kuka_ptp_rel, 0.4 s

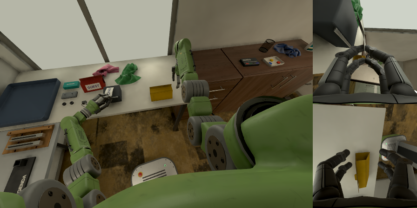R joints 15 33 44 21 127 137 -61, 593 -342 127, -17 2 -99, -98 11 17, 70, tips 18 -43 147, 18 43 146, -18 43 147, -18 -43 146. L joints 21 -10 54 37 109 -87 109, 616 150 129, 60 -78 -15, 9 -12 99, 0, tips 18 5 146, 18 -6 147, -18 -4 146, -18 6 146. Torso joints 725. Base. Head -18 58. Camera 100 -21 757, 50 -16 -85, -30 -95 0

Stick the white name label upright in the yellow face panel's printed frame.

R: PTP_REL {A1 0.04, A2 -0.15, A3 0.19, A4 0.02, A5 -0.03, A6 0.07, A7 -0.08}
R: GRIP(70.3)
L: PTP_REL {A1 -2.44, A2 -6.06, A3 4.06, A4 4.93, A5 -3.61, A6 -3.00, A7 -1.01}
